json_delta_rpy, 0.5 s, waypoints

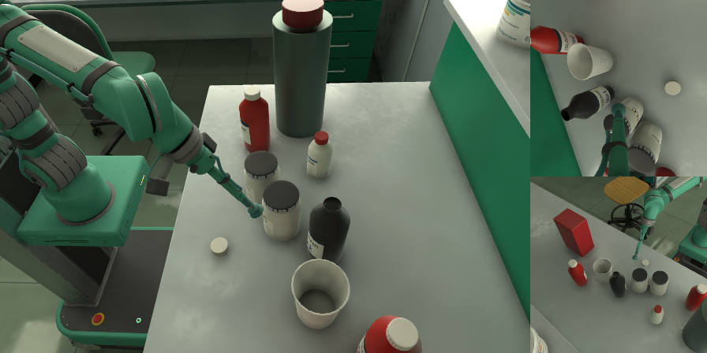R 602 -183 170, 48 0 -88, -88 7 -47, 40. Camera 668 -566 746, -7 63 -77, 100 5 -5

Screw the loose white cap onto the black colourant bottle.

{"arm": {"position": {"x": -102.2, "y": 4.0, "z": -85.0}, "rotation": {"roll": 0.0, "pitch": 28.3, "yaw": 0.3}}}
